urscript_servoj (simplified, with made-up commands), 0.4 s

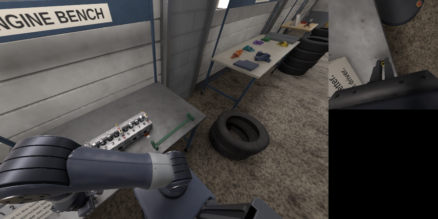R joints -61 52 97 0 30 154, 261 364 26, 0 0 -100, -100 5 0, 9. Torso joints 574. Base. Head -40 48. Camera 1 105 778, 51 -43 -74, -65 -76 0
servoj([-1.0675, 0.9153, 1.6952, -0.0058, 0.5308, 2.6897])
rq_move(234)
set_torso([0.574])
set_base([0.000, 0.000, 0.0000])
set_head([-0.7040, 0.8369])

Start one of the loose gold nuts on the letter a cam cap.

servoj([-1.0377, 0.6855, 1.7186, -0.0044, 0.7360, 2.6496])
rq_move(255)
set_head([-0.7013, 0.8373])
